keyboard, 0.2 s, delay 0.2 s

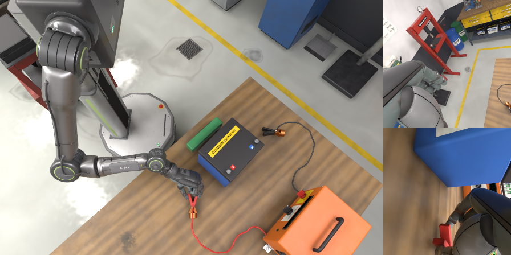R 11 1080 112, 15 74 -66, 99 -7 14, 20, tips 17 30 148, 17 81 149, 8 54 74, -12 51 66, -26 50 60. L 272 357 572, 0 100 0, -100 0 2, 114, tips 18 13 147, 25 -124 148, 5 -124 149, -15 -125 145, -33 -123 122. Camera 2006, 0 93 37, 100 0 0

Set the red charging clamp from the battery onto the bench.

R> f1 thumb -1 -19 6 index -3 20 6
